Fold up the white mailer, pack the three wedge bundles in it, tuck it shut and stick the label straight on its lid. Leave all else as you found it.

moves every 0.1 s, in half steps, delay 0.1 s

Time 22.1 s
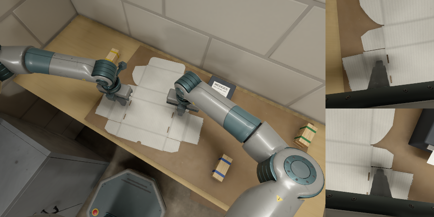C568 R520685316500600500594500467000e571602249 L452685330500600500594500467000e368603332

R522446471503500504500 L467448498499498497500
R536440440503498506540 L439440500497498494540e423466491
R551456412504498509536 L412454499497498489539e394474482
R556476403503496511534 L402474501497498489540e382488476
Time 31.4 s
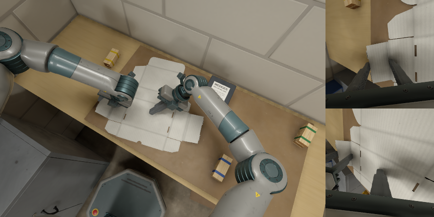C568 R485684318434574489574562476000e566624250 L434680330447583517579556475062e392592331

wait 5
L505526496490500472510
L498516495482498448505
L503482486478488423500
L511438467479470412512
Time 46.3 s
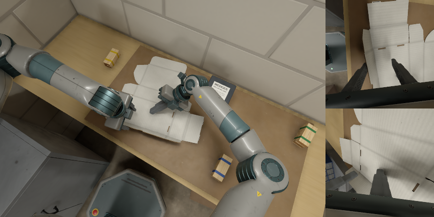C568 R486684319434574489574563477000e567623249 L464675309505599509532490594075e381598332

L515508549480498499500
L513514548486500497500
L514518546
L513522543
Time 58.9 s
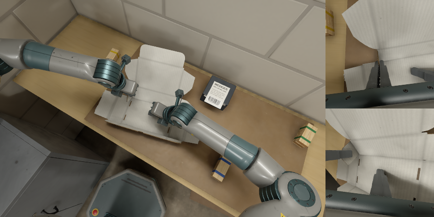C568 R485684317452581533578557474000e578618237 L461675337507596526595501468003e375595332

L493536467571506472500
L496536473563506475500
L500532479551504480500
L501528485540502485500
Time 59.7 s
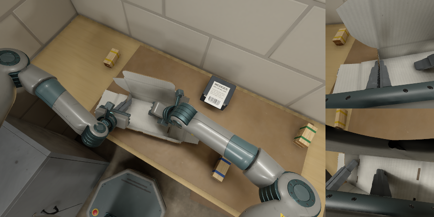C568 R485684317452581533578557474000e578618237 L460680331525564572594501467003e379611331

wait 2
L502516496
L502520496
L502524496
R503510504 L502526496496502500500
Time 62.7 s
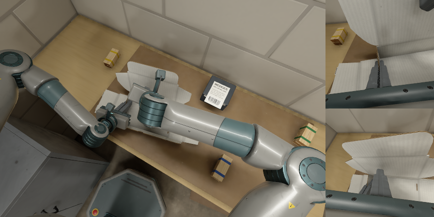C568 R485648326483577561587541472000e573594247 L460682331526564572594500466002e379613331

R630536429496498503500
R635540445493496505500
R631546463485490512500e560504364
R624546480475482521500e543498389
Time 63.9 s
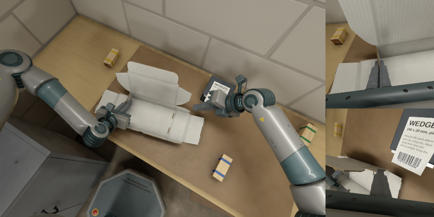C568 R534668317444580522576560476000e588610219 L460682331526564573594500466002e379613331

hold
hold
hold
hold
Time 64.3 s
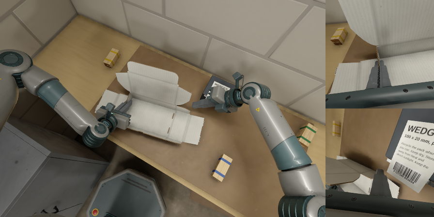C568 R534674322441579519575562477000e585614225 L460682331526564573594500466002e379613331

hold
hold
hold
R499500502
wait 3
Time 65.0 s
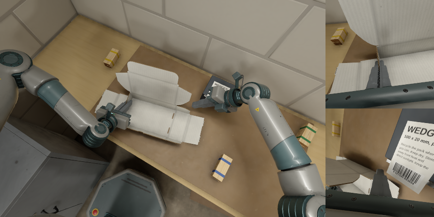C568 R534674322441579519575562476000e585614225 L460682331526564573594500466002e379613331

R483504502
R469510506500502500500
R459516510
R455516503
R458516473502506492500
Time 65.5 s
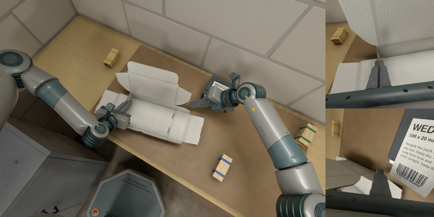C568 R530676323442579519575562476000e584615227 L460682331526564573594500466002e379613331

R460516438504508484500
R457516423506512472500e528470447
R447514429506512463500e517462473
R431510450507510456500e498458517
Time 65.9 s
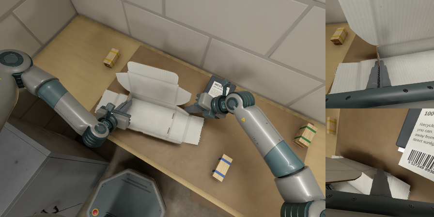C568 R524679315451584524580554473000e588611220 L460683331526564572594500466003e379613331

R422506472506508454500e479460557
R423502491506508454500e466466582 L497510496
R432498509506508458500e454474596
R440498525508506463500e449480597
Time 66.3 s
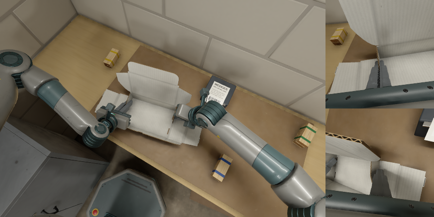C568 R514680310472592528589536471000e586607226 L460683331526564572594500466003e379613331

R448496538508504468500
R459498551505504473500
R471498555503502477500
R484498543
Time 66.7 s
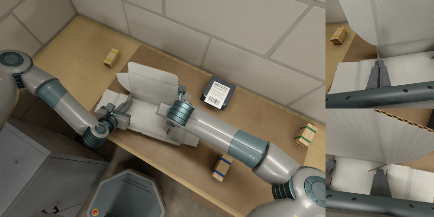C568 R505680316492594533593518469000e575603244 L460683331526564573594500466002e379613331

R491496520501500494500
R506492485502500505500
R518486453501498516500
R535474442497498528500
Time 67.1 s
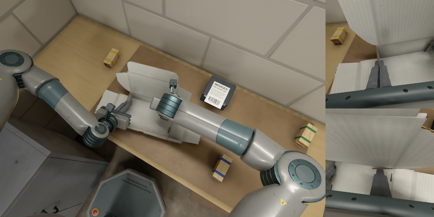C568 R503680319496594533594515469000e573602247 L460683331526564573594500466002e379613331

R546456443494496533500
R547428455494496533500
R536404458494496528500
R519416433491494522500e538466423
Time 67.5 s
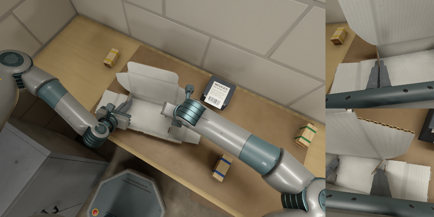C568 R510674311481593530591529470000e583602232 L460683331526564573594500466002e379613331

R503446400490494515500e535476421
R491480371487494511500e535488417
R489498358489494508500
R486518359487494507500
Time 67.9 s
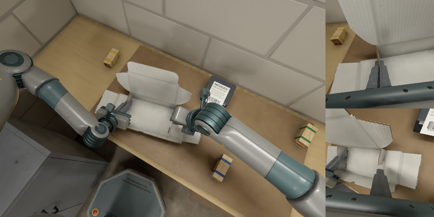C568 R512663298470592526588537471000e590597218 L460683331526564573594500466002e379613331

R489536372488496505500
R490566411
R496588452495498502500
R498590483e500540496
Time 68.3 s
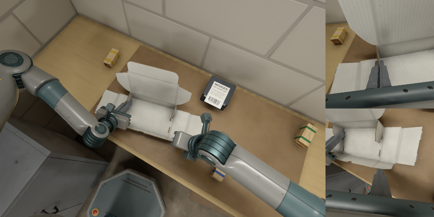C568 R511668277467592520588538471000e594600205 L460683331526564573594500466002e379613331

R501576503497498501500
R516546538496498500500
R531522575493498501500
R525504594492498498500
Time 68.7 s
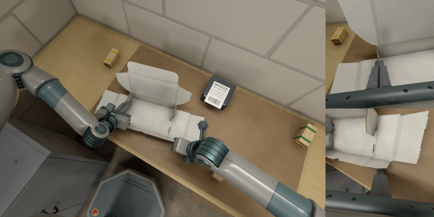C568 R511681277466592518588538471000e593606206 L460683331526564573594500466002e379613331

R506494596489498494500
R476490584489496490500
R455490571487498486500e448484624
R443490552486498484500e442474623
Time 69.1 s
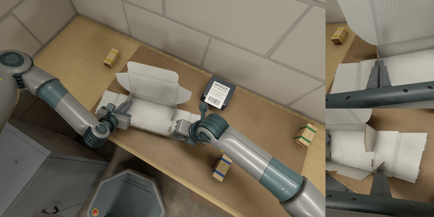C568 R513681291468594512589534471000e589606219 L460683331525564573594501467002e379613331

R439490534483498480500e443474612
R436490514485498481500e443476599
R433492494484498483500
R435494477487498486500
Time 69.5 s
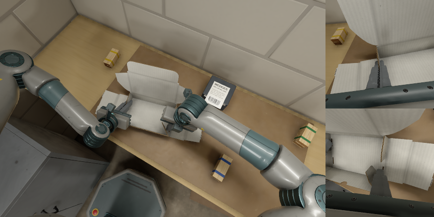C568 R504680298477597503592523469000e580602237 L460683331525564573594501467002e379613331

R442498465489498490500
R460498470
R482498483
R515494510503500504500
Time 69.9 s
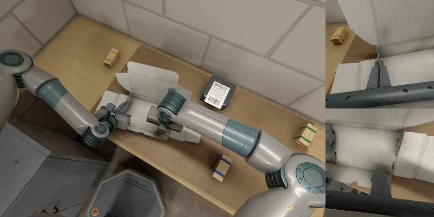C568 R495679294483599497594515469000e574600246 L460683331526564573594500466002e379613331

R542488527507502508500
R564476529513502514500
R571462519517504516510
R564428507515512515509
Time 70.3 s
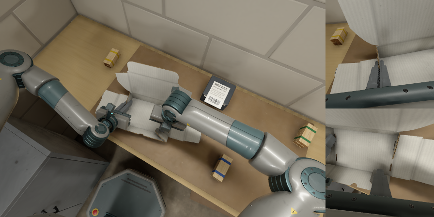C568 R499678297480598499593519469000e577600242 L460683331526564573594500466002e379613331

R548400498510528512522e542458429 Le496504500
R529404502499558506500e521446461
R516430508486588501540
R507458513476608499525
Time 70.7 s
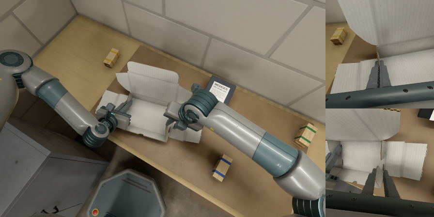C568 R509665298474596509587527458032e584595230 L460683331526564573594500466002e379613331

R503472515472618497530
R501482516473620495500e475464539
R497490514473622495507e474468541
R494506511475618496500e470476543
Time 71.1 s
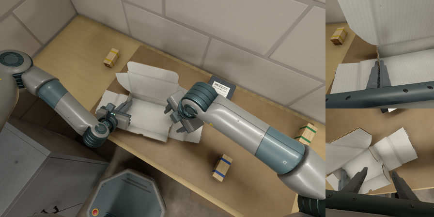C568 R510659300481598509546517413078e582589233 L460683331526564573594500466002e379613331

R492520507475610496500
R489528503480590496500
R490526502486570497500
R493516501492542498500
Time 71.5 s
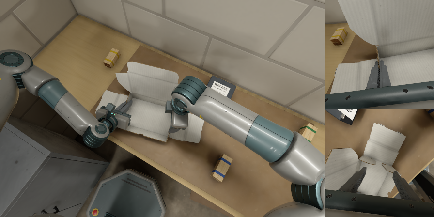C568 R508662302489599504482502402085e577586241 L460683331526564573594500466002e379613331

R496508498496522500503
hold
hold
hold
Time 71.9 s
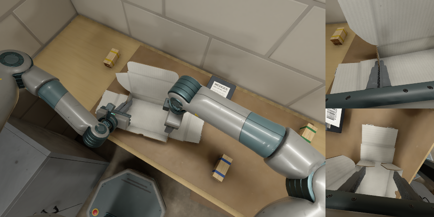C568 R508664302490599503469500405088e576586242 L460683331526564573594500466002e379613331

hold
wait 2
R500512496501498498515
R500522491501496498512
R499526493
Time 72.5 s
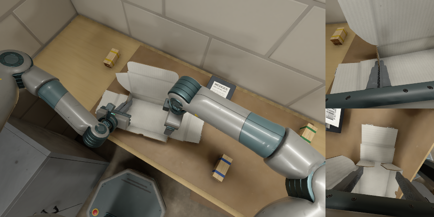C568 R508665301490599503469500405103e576587242 L460683331526564573594500466002e379613331

R501522498500498500485
R503516508
R505512516500500500486
R507518522
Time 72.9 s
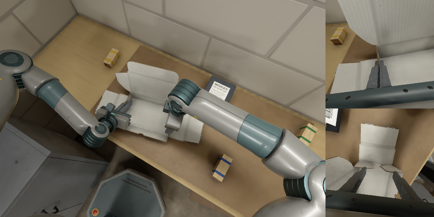C568 R508668302490599503470500404071e576589242 L460683331526564573594500466002e379613331

R507520522500500500490
R507524522
R505524516
R503526511
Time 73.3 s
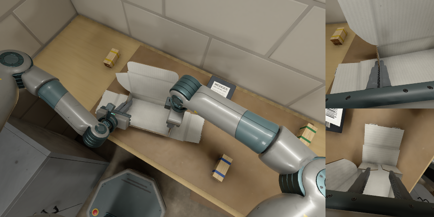C568 R510670306490599502470499405060e575590244 L460683331526564573594500466002e379613331

R501528503
R499526497
hold
hold
